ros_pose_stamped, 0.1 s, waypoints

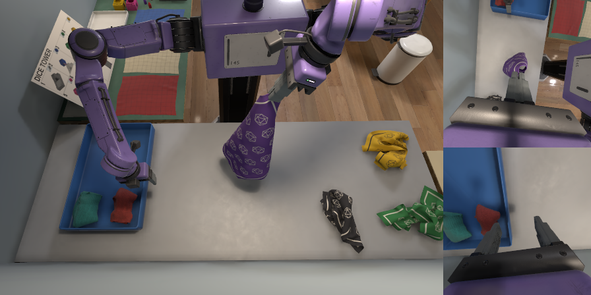R 502 -425 941, 0 0 -100, -4 100 0, 70. L 452 -10 1334, -4 -34 -94, -99 13 -1, 2. Base. Camera 766 -151 1757, -42 2 -91, 8 100 -1
right_pose: {position: {x: 0.5025, y: -0.4247, z: 0.9407}, orientation: {x: -0.021, y: 1.000, z: 0.002, w: 0.000}}
right_gripper: {position: 0.0698}
left_pose: {position: {x: 0.4519, y: -0.0100, z: 1.3336}, orientation: {x: 0.650, y: -0.740, z: 0.117, w: 0.129}}
left_gripper: {position: 0.0019}
base: {forward: 0.0000, left: 0.0000, turn_left: 0.000}

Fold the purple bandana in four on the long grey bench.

right_pose: {position: {x: 0.5022, y: -0.4245, z: 0.9399}, orientation: {x: -0.015, y: 1.000, z: 0.002, w: 0.000}}
right_gripper: {position: 0.0696}
left_pose: {position: {x: 0.4519, y: -0.0096, z: 1.3330}, orientation: {x: 0.648, y: -0.742, z: 0.114, w: 0.132}}
left_gripper: {position: 0.0013}
base: {forward: 0.0001, left: 0.0000, turn_left: 0.000}
